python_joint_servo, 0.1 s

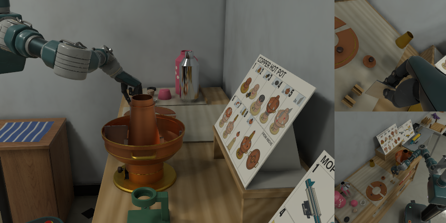R joints 62 76 -79 131 37 -76 84, 453 -274 172, 1 -1 -100, 93 -37 1, 0, tips 14 38 124, 24 50 126, 6 53 124, -10 41 58, -22 41 53. Torso joints 739. Base. Camera -171 -1500 623, 51 79 -34, 84 -55 -1
arm.servo_j([1.085, 1.334, -1.376, 2.283, 0.643, -1.326, 1.466])
arm.gripper.move(0.000)
arm.move_thumb(0.014, 0.038, 0.124)
arm.move_index(0.024, 0.050, 0.126)
arm.move_middle(0.006, 0.053, 0.124)
arm.move_ring(-0.010, 0.041, 0.058)
arm.move_little(-0.022, 0.041, 0.053)
torso.move(0.739)
base.move(0.000, 0.000, 0.000)

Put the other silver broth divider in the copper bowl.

arm.servo_j([1.123, 1.464, -1.333, 2.214, 0.801, -1.105, 1.160])
arm.move_thumb(0.017, 0.055, 0.118)
arm.move_index(0.022, 0.042, 0.123)
arm.move_middle(0.005, 0.047, 0.121)
arm.move_ring(-0.010, 0.042, 0.056)
arm.move_little(-0.022, 0.042, 0.051)
